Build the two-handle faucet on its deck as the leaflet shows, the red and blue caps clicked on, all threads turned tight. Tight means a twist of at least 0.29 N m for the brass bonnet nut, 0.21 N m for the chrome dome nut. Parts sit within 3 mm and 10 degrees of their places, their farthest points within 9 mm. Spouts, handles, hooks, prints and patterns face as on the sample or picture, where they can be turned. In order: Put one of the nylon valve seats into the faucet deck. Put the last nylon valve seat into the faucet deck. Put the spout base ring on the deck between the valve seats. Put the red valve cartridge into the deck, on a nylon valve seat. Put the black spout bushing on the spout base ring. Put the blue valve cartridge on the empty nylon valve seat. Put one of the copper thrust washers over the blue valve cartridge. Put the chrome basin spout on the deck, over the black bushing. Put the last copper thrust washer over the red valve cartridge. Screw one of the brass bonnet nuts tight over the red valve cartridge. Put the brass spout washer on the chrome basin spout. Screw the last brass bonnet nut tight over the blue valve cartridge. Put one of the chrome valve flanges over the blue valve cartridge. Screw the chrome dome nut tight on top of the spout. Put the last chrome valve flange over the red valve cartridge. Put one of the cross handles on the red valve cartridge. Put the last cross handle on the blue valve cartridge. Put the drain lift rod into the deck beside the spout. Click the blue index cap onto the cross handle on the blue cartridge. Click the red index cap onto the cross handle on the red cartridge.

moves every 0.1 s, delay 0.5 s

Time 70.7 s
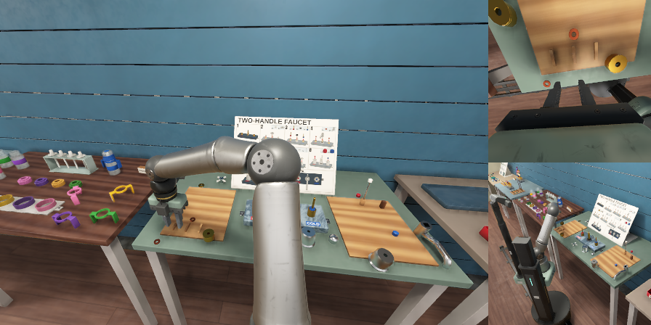C529 R434632368501600500597499478034e510546328

R499507499e499503502
Re500501500
hold
R501500500
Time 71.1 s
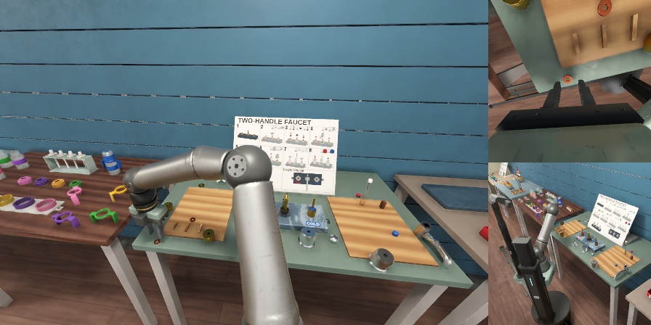C529 R422642366500600500595500470034e501553336

R500501500
R500506500
R500512501
R500513501
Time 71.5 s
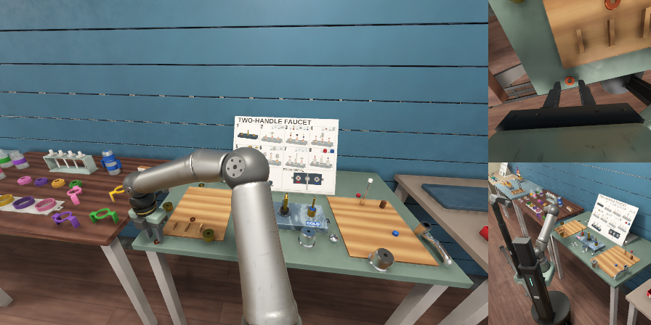C529 R421643366500600500596500470034e501554336

R500510500
R500506499
hold
R500500500
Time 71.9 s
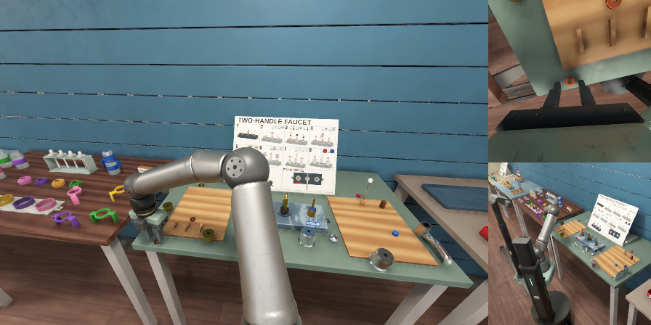C529 R421646366500600500596500471034e501555337

R500500500500500500493
hold
R500500500500500500493
hold
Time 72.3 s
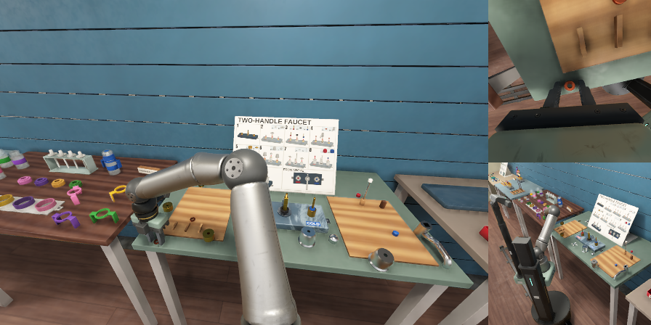C529 R421649366500600500596500470034e500556338

R500500500500500500493
hold
hold
hold
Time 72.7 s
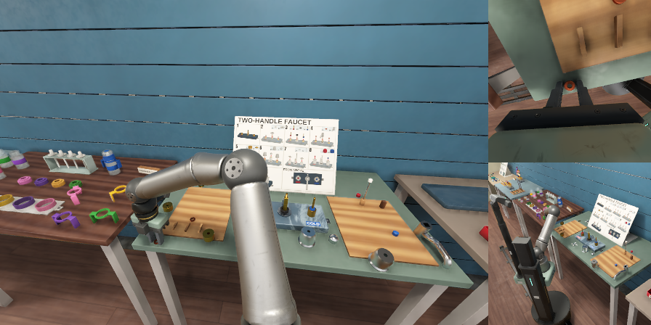C529 R421649366500600500596500470021e500556338

R501491500
R504482501
R516472503
R529467506
R542472507
R549481509
